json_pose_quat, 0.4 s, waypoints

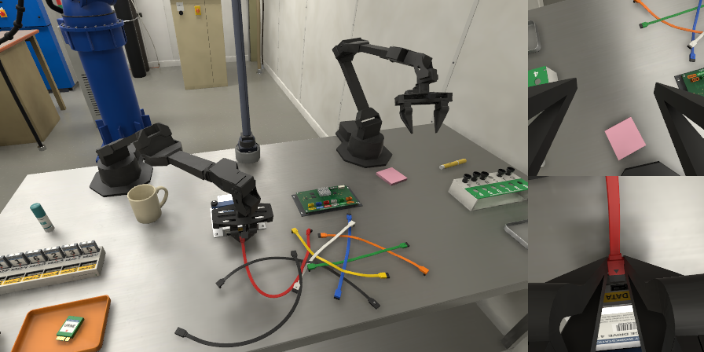R 456 -74 40, -16 -5 -99, 3 -100 5, 13. L 309 494 234, 60 -10 -79, -26 -96 -7, 66. Camera 998 -104 646, -79 13 -60, 17 99 -1
{"right": {"position": [0.456, -0.074, 0.040], "rotation": [0.024, 0.996, 0.015, -0.079], "gripper": 0.013}, "left": {"position": [0.309, 0.494, 0.234], "rotation": [0.008, 0.937, -0.135, 0.321], "gripper": 0.066}}

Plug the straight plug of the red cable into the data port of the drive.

{"right": {"position": [0.455, -0.074, 0.040], "rotation": [0.024, 0.997, 0.015, -0.079], "gripper": 0.009}}
